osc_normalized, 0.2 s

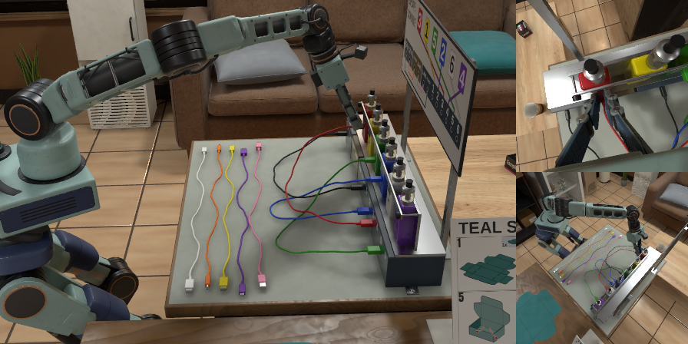R 730 -201 917, 36 -20 -91, -48 -88 1, 12. Base. Camera -139 -1312 1623, 40 75 -52, 87 -49 -3

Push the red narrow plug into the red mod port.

[-0.016, 0.012, -0.001, 0.003, -0.003, -0.001, 0.61, 0.002, -0.001, 0.000]
